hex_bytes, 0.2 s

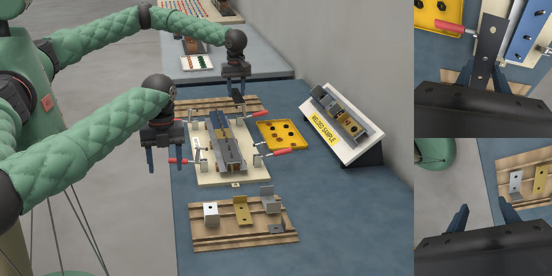R -132 576 1045, 0 100 -1, 99 0 12, 62. L 92 614 1690, 0 100 0, -99 0 -11, 40. Base. Camera 748, -2 43 90, 100 4 0

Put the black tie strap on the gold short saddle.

8008008008008008006FDA248D27FE800800800BB1800800800
